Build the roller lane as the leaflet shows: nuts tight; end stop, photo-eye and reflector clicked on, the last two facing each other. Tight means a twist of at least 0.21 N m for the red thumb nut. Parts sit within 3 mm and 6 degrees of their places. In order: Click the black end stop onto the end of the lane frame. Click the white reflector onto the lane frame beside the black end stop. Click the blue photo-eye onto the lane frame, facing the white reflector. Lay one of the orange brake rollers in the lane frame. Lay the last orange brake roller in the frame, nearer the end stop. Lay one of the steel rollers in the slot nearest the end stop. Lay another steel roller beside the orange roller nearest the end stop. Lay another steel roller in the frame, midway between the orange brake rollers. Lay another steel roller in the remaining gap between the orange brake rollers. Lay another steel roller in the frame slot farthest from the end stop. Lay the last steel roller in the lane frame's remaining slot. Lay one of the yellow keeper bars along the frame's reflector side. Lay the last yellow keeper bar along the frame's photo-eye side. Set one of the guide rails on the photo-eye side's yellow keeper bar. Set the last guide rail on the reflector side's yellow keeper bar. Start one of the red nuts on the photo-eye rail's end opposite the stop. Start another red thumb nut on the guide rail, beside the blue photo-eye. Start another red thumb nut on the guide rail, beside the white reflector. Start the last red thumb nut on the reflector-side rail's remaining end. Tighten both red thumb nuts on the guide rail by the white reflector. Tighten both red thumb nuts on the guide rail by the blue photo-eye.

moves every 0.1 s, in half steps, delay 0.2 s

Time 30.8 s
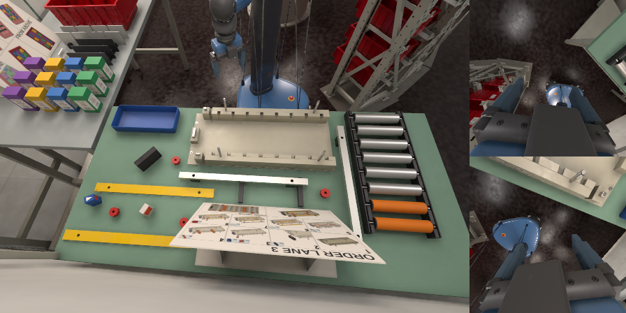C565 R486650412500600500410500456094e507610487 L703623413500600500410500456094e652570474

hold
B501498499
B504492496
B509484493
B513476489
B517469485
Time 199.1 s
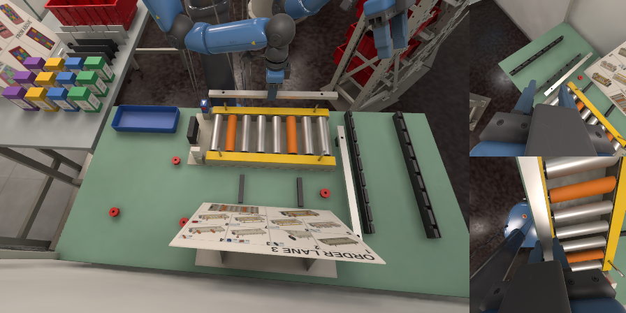C565 R523648377500600500492500400021e451606408 L592597362537577448419500442047e537609439

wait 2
R500516500
R500534500
R499542501
R500542500
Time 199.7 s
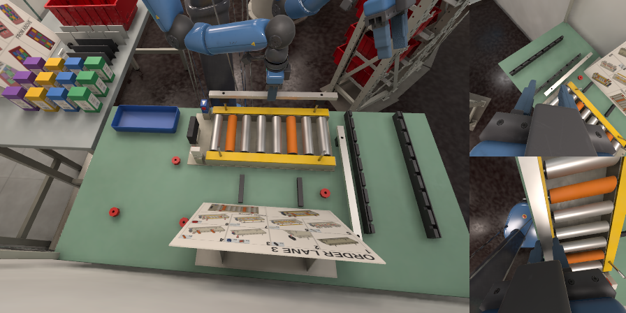C565 R523651377500600500492500400021e450606408 L592597362537577448419500442047e537609439

R500540500
R500532500
R499518501
hold
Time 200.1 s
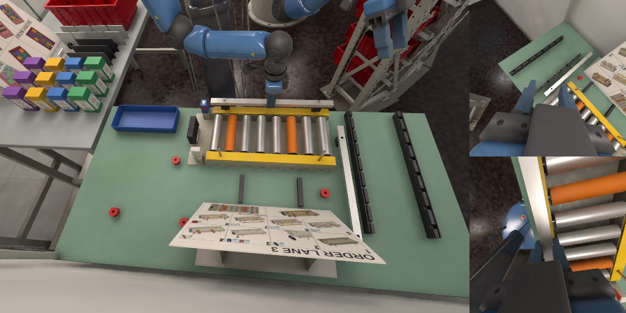C565 R523661377500600500492500400021e450607408 L592597362537577448419500442047e537609438

hold
hold
R500500500500500500514
R500500500500500500512
hold
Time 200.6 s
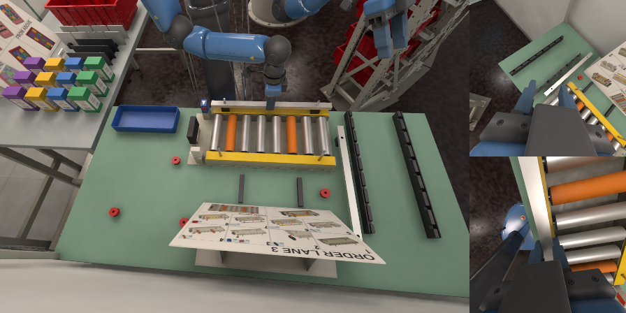C565 R523662377500600500492500400021e449607408 L592597362537577448419500442047e537609439

hold
hold
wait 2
R500474500 L490526495510506502489
R494448497500502500500 L481556488523514504500
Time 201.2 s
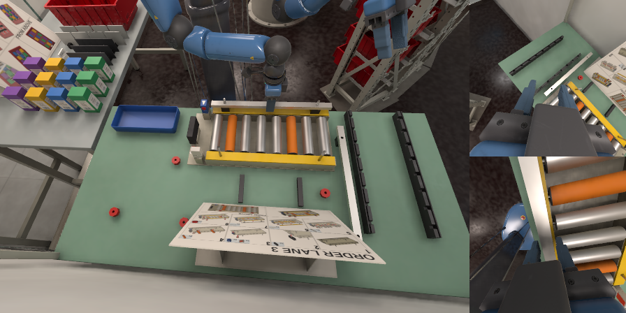C565 R523662377500600500492500400033e449607408 L592597362537577448419500442047e537609439

R468434486497516500500 L468586480537522507500
R436434472494530497500 L458610476545528510500
R405454460493542496500 L453622473546532514500
R386476454492552494500 L451622474546534517500
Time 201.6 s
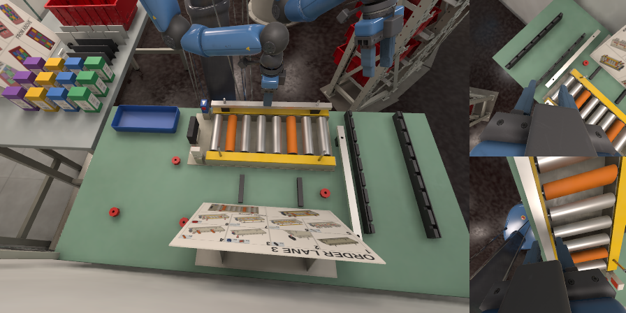C565 R516648374502600498481498402033e445608409 L585616358526590464410508457037e537609436

R380486450493556493500 L453614476543534520500
R380486450492556491500 L458602479538532520500
R381486452492556491500 L469576485528526515500
R383484451492556491500 L481550491518516511500
